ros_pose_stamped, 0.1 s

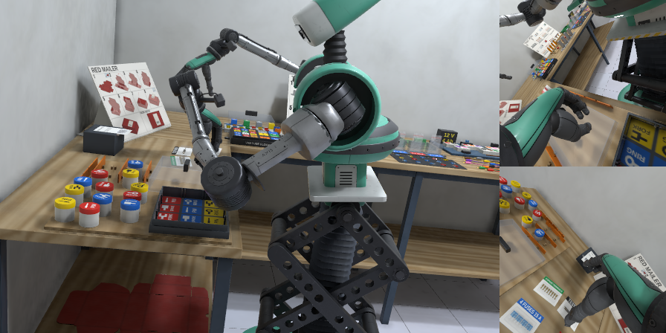R 478 -340 1046, 1 0 -100, 91 42 1, 96, tips 15 -12 123, 21 106 124, 4 106 125, -13 107 122, -28 104 102. L 363 -5 934, 0 -1 -100, 48 88 -1, 13, tips 15 -32 125, 23 -61 125, 6 -60 125, -10 -40 66, -21 -39 60. Camera 169 1317 1298, 5 -96 -28, -99 -9 13
right_pose: {position: {x: 0.4776, y: -0.3403, z: 1.0456}, orientation: {x: 0.541, y: 0.841, z: 0.004, w: 0.002}}
right_gripper: {position: 0.0960}
right_thumb: {thumb_x: 0.0150, thumb_y: -0.0120, thumb_z: 0.1231}
right_index: {index_x: 0.0211, index_y: 0.1057, index_z: 0.1242}
right_middle: {middle_x: 0.0040, middle_y: 0.1063, middle_z: 0.1253}
right_ring: {ring_x: -0.0125, ring_y: 0.1067, ring_z: 0.1216}
right_little: {little_x: -0.0281, little_y: 0.1044, little_z: 0.1022}
left_pose: {position: {x: 0.3625, y: -0.0055, z: 0.9337}, orientation: {x: -0.246, y: -0.969, z: 0.004, w: 0.000}}
left_gripper: {position: 0.0132}
left_thumb: {thumb_x: 0.0150, thumb_y: -0.0325, thumb_z: 0.1248}
left_index: {index_x: 0.0235, index_y: -0.0610, index_z: 0.1251}
left_middle: {middle_x: 0.0058, middle_y: -0.0604, middle_z: 0.1255}
left_ring: {ring_x: -0.0097, ring_y: -0.0402, ring_z: 0.0659}
left_little: {little_x: -0.0214, little_y: -0.0393, little_z: 0.0597}

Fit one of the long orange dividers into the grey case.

left_pose: {position: {x: 0.3518, y: -0.0268, z: 0.9284}, orientation: {x: -0.325, y: -0.946, z: 0.005, w: -0.002}}
left_gripper: {position: 0.0131}
left_thumb: {thumb_x: 0.0151, thumb_y: -0.0323, thumb_z: 0.1248}
left_index: {index_x: 0.0238, index_y: -0.0603, index_z: 0.1256}
left_middle: {middle_x: 0.0058, middle_y: -0.0606, middle_z: 0.1256}
left_ring: {ring_x: -0.0097, ring_y: -0.0402, ring_z: 0.0655}
left_little: {little_x: -0.0212, little_y: -0.0395, little_z: 0.0595}
